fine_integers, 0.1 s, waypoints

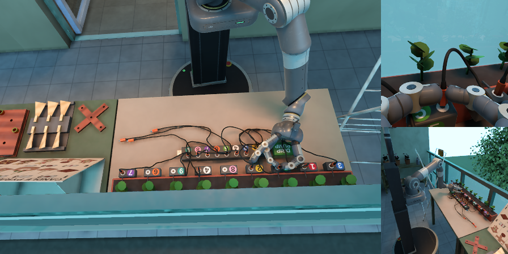R 756 121 110, 88 -46 -15, -46 -89 3, 3, tips 0 -15 158, 30 94 176, 0 11 161, -30 96 175. Base. Camera 961 -172 1009, -42 0 -91, 13 99 -7
75641,12108,10971,21039,-4763,18005,263,0,-1512,15821,3034,9450,17601,0,1081,16085,-3035,9571,17532,0,0,0

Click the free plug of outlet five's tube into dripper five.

75641,12108,11171,21026,-4851,18065,301,0,-1915,15821,3034,11762,16261,0,1581,15986,-3034,11738,16226,20,0,-5
